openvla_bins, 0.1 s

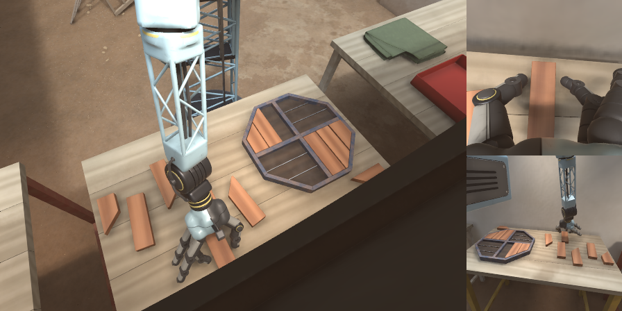R -37 271 694, 24 85 47, -88 40 -26, 65, tips 0 -45 176, 30 124 157, 0 43 178, -30 125 157. Base. Camera 1586, 1 -48 -88

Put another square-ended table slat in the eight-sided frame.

128 130 132 128 128 128 110 128 128 128 128 128 128 128 128 128 128 128 128 128 128 128
